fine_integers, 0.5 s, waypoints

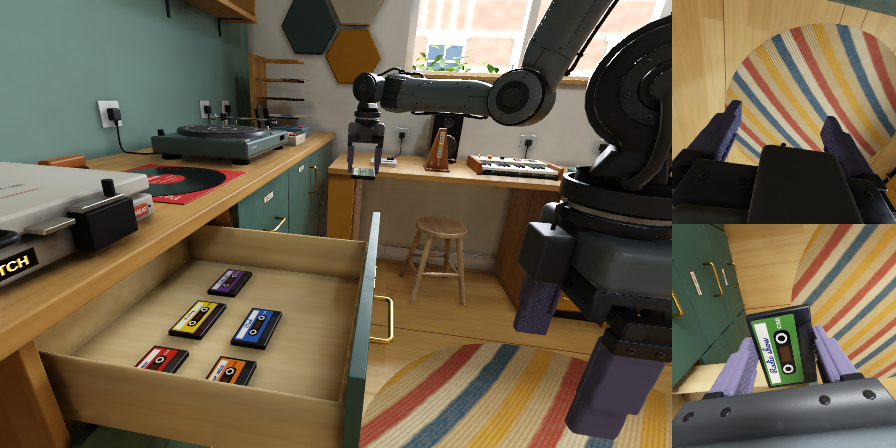R 424 -503 237, 0 0 -100, -100 -7 0, 63. L 210 160 223, 0 0 -100, 0 -100 0, 94. Base. Camera 368 395 418, 13 -92 -37, -99 -16 4
42401,-50319,23665,-22958,21398,1,6278,20996,16043,22342,31411,-1,4,9400,0,0,0

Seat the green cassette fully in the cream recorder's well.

41729,-55145,23968,-22276,22148,27,5279,21043,16034,22349,31416,-1,0,9400,0,0,0
